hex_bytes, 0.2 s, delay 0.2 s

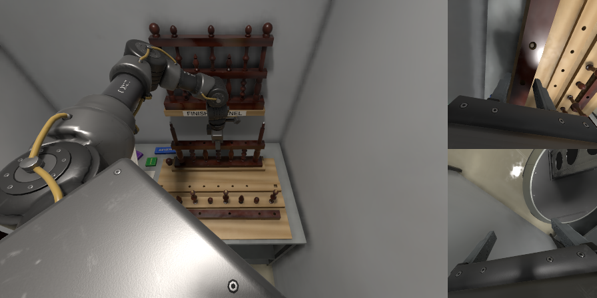R 206 987 -297, -1 100 2, -77 -2 64, 110. L -28 637 573, 0 100 9, 1 9 -100, 44. Base. Head 39 50. Camera 1608, 0 77 64, 100 0 0

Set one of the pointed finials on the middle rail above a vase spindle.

800800800800800800000800800800800800800932800800800800800
